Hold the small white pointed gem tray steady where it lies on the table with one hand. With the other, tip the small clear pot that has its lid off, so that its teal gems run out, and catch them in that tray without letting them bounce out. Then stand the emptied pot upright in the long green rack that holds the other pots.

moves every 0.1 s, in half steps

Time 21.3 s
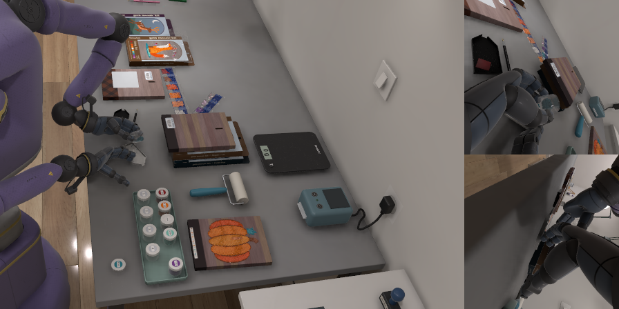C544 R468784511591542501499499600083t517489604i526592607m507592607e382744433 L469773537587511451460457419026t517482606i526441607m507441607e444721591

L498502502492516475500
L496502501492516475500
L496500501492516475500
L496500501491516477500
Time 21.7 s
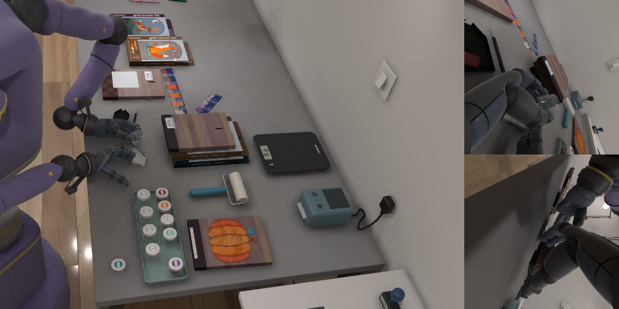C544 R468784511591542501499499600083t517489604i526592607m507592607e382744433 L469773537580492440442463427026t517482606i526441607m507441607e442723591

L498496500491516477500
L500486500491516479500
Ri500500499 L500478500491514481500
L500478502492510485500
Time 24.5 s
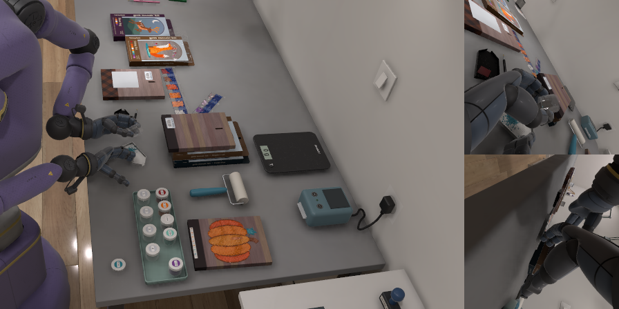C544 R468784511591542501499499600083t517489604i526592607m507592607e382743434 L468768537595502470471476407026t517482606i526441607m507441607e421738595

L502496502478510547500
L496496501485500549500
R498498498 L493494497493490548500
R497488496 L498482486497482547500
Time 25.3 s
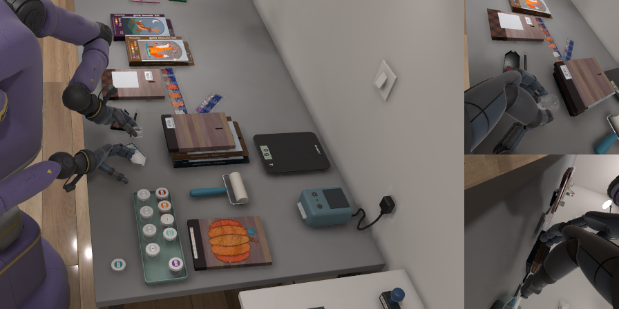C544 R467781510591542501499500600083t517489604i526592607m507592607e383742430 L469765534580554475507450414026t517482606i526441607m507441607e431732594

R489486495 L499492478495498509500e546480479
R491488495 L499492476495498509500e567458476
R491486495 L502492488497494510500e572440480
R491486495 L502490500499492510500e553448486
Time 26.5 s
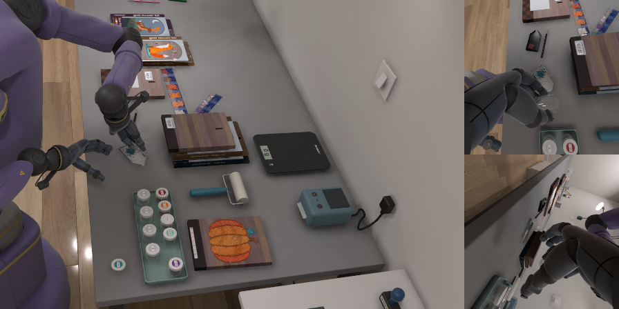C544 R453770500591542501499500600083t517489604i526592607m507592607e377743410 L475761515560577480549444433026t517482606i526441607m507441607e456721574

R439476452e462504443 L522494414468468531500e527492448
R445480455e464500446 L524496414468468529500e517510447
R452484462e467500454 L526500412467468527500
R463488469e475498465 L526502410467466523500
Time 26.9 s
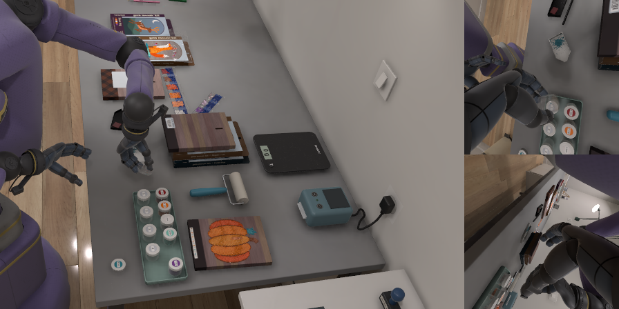C544 R439765489591542501499500600083t517489604i526592607m507592607e369744399 L481761493546584472577446466026t517482606i526441607m507441607e460722563

R475492479e482498476 L524502410467464521500
R486496490e492498489 L524504412465464521500
Re499498496 L524506414466464519500
L524508414466462517500e486532445
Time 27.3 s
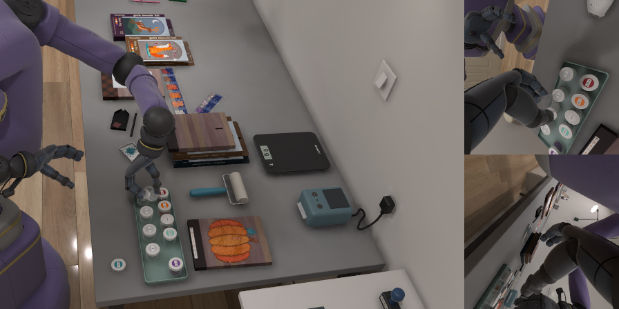C544 R436765486591542501499500600083t517489604i526592607m507592607e367744396 L487762473542583462590456503026t517482606i526441607m507441607e460727551

L522510416466462517500
L521512418468462517500
L521514420468462517500
L519516423468460517500
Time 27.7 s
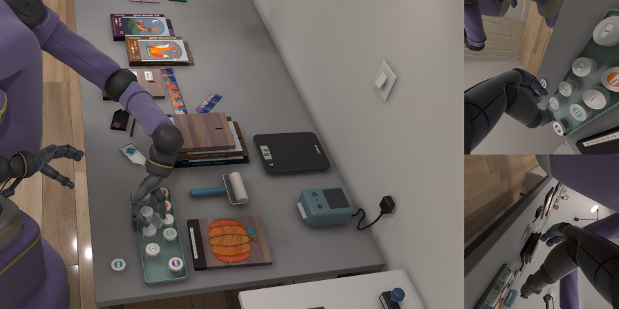C544 R436765486591542501499500600083t517489604i526592607m507592607e367744396 L493765455543578455588472538026t517482606i526441607m507441607e456734540

L518518429468460517500
L515518437470464514500
L513518450473470512500
L509514464479478509500
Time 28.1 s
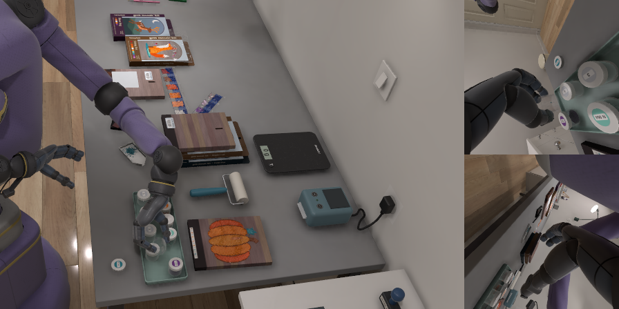C544 R436765486591542501499500600083t517489604i526592607m507592607e367744396 L497770440548573450577494564026t517482606i526441607m507441607e451739532

L503508477487486506500
hold
L498498498498498500500
L498498502
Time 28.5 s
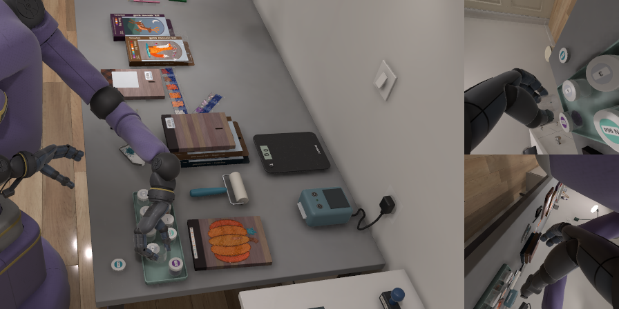C544 R436765486591542501499500600083t517489604i526592607m507592607e367744396 L498771437549571449572500569026t517482606i526441607m507441607e449741531

hold
hold
hold
hold
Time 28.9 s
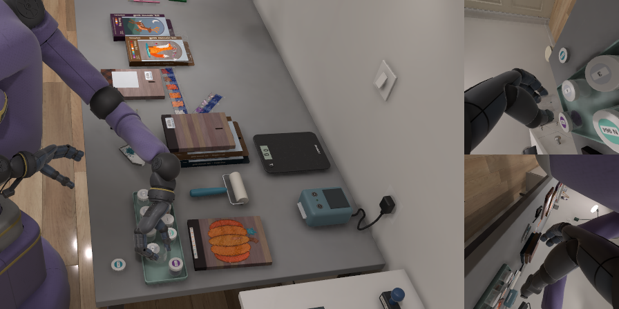C544 R436765486591542501499500600083t517489604i526592607m507592607e367744396 L498772437549571449572500569026t517482606i526441607m507441607e449741531

hold
hold
R500498500
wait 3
L498504500500498500500
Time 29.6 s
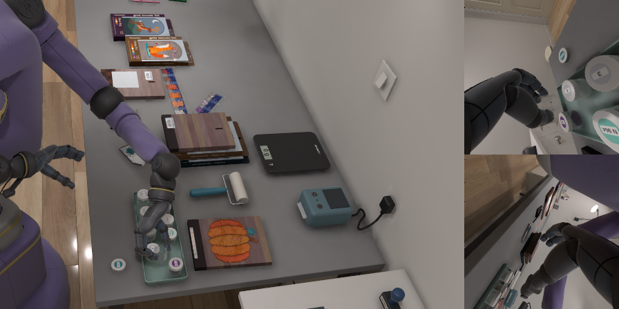C544 R437765486591542501499500600083t517489604i526592607m507592607e367744396 L498772437549571449572500569026t517482606i526441607m507441607e449741531

L498512500500494500500
L498518500500492500500
L498520500500494500500
L496524501500496500500
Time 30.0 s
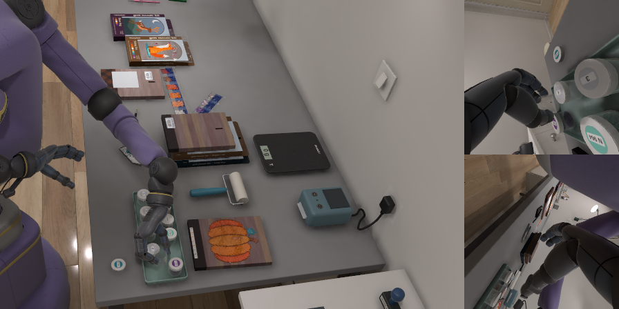C544 R437765486591542501499500600083t517489604i526592607m507592607e367744396 L498777438551571451569500572026t517482606i526441607m507441607e448742531

L496524501
L498518500
L500512500
L498508500
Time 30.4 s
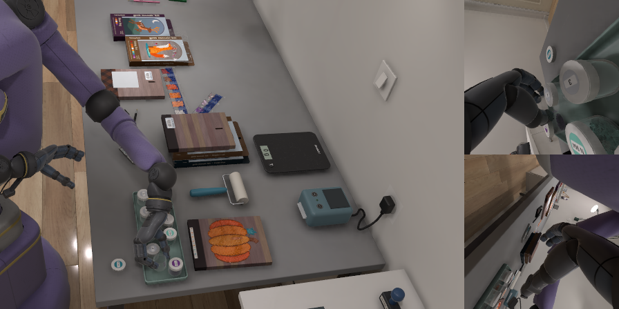C544 R437765486591542501499500600083t517489604i526592607m507592607e367744396 L498781437551571451569500573026t517482606i526441607m507441607e446743530

L498508502
L498506500
L498504500
hold
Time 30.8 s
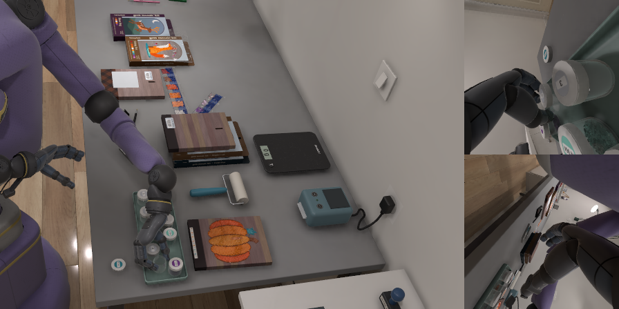C544 R437765486591542501499500600083t517489604i526592607m507592607e367744396 L498783438551571451569500573026t517482606i526441607m507441607e446744529

hold
hold
hold
hold
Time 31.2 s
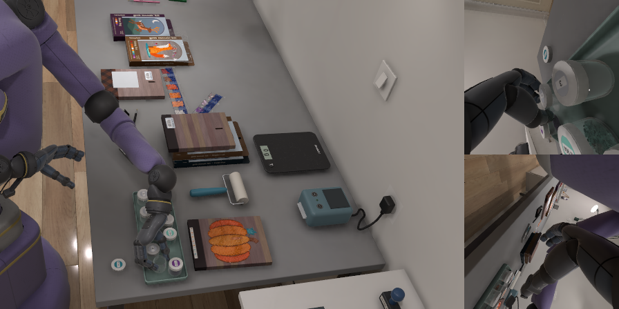C544 R437765486591542501499500600083t517489604i526592607m507592607e367744396 L498783438551571451569500573026t517482606i526441607m507441607e446744529

L498498502
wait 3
Lt501496499i500503499m500501499
L498496500t501500500i500501500m500501500
L498494502t500502500i500498500m500498500
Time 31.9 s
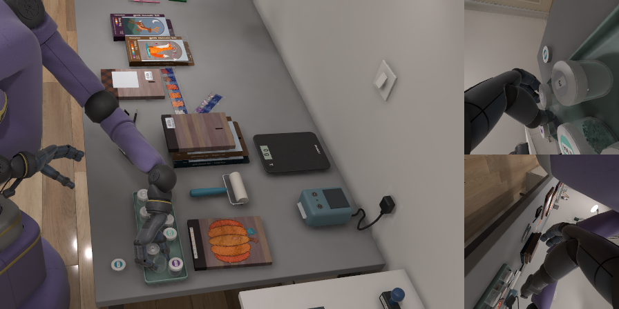C544 R437765486591542501499500600083t517489604i526592607m507592607e367744396 L498783438551571451569500573027t517483606i526440606m507440606e446744529

Lt500504500i500496500m500496500
L500494502t500505500i500493500m500494500
L500492502t500503500
L498486502t500501500i500497500
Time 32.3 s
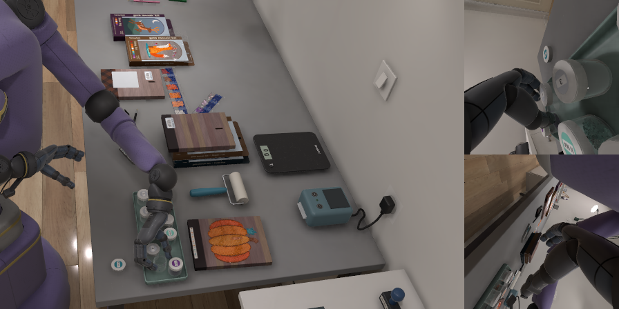C544 R437765486591542501499500600083t517489604i526592607m507592607e367744396 L498782438551571451569500573037t517487606i526435607m507435607e446744530

L498476500t500503500i500495500m500495500
L496464503t500512500i500487500m500487500
L495450505t500511500
L489440508
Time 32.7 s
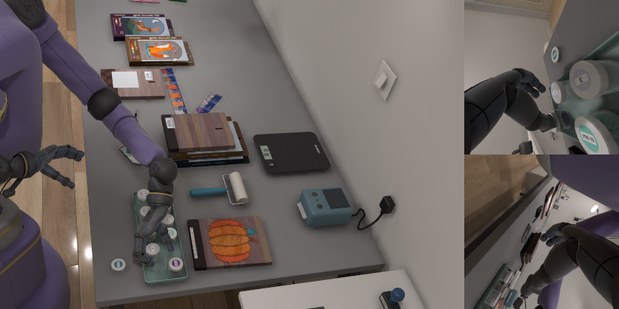C544 R437765486591542501499500600083t517489604i526592607m507592607e367744396 L498775439551571451569500573055t517495606i526424607m507424607e447743532

L486434512
L480434517
L477438521
L475446522
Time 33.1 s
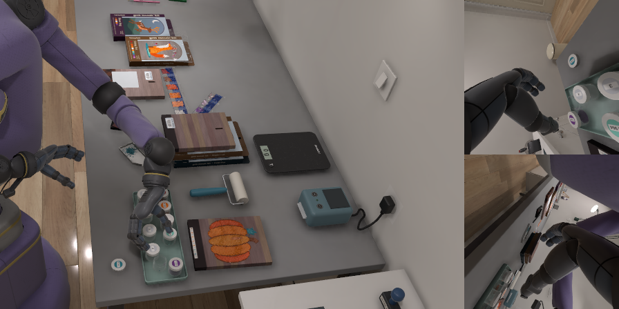C544 R437765486591542501499500600083t517489604i526592607m507592607e367744396 L494762442552571452568500573061t517498606i526421607m507421607e449742538

L476454519
L482466515
L487476510
L493488505
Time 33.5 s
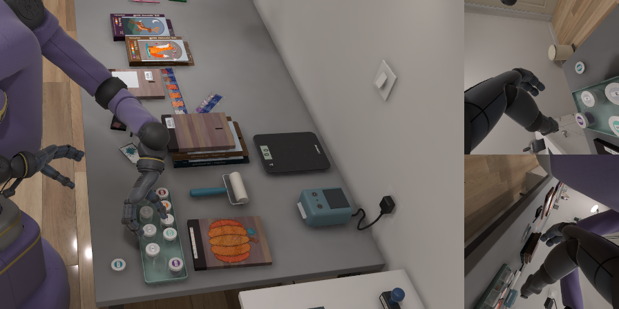C544 R437765486591542501499500600083t517489604i526592607m507592607e367744396 L491755445552571452568500573061t517498606i526421607m507421607e450741542

L496494503
hold
hold
hold
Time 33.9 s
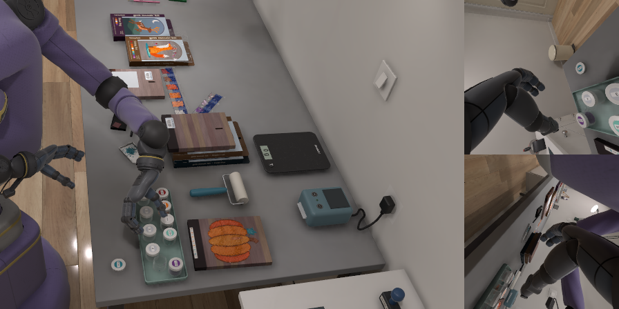C544 R437765486591542501499500600083t517489604i526592607m507592607e367744396 L491754446552571452568500573061t517498606i526421607m507421607e450741542

hold
hold
hold
hold
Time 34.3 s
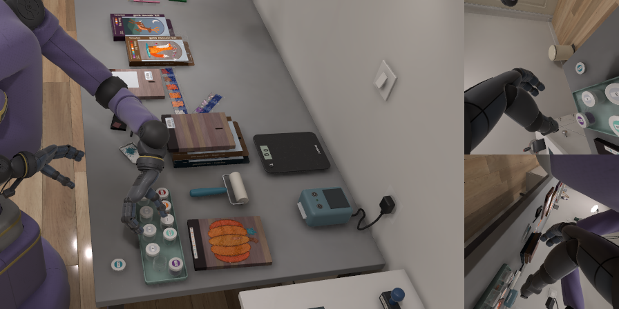C544 R437765486591542501499500600083t517489604i526592607m507592607e367744396 L491754446552571452568500573061t517498606i526421607m507421607e450741542

done
